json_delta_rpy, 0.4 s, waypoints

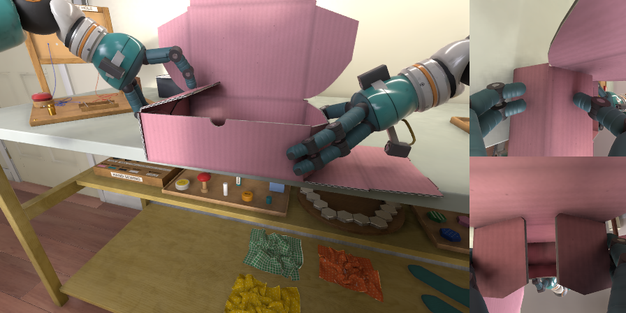R 517 27 815, -7 87 -50, -100 -7 0, 126, tips 0 -92 134, 12 77 144, -12 78 143. L 556 243 851, 45 -66 -61, 1 -67 74, 55, tips 0 39 134, 12 -33 133, -12 -33 133. Base. Head 17 25. Camera 183 27 936, 86 26 -43, 29 -96 0

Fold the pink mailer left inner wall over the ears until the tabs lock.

{"right": {"position": {"x": 1.2, "y": 0.3, "z": -0.4}, "rotation": {"roll": -0.4, "pitch": 0.1, "yaw": -0.6}, "thumb": {"thumb_x": 0.0, "thumb_y": 16.2, "thumb_z": 8.5}, "index": {"index_x": 0.0, "index_y": -17.7, "index_z": 5.9}, "middle": {"middle_x": 0.0, "middle_y": -15.1, "middle_z": 5.8}}, "left": {"position": {"x": 2.5, "y": -1.3, "z": -14.0}, "rotation": {"roll": 8.0, "pitch": 0.4, "yaw": 0.0}, "grip": 0.38, "thumb": {"thumb_x": 0.0, "thumb_y": -4.8, "thumb_z": 3.3}, "index": {"index_x": 0.0, "index_y": 3.3, "index_z": -1.7}, "middle": {"middle_x": 0.0, "middle_y": 3.2, "middle_z": -2.0}}, "base": {"forward": -0.2, "left": -0.1, "turn_left": 0.0}, "head": {"pan": -0.1, "tilt": 0.0}}
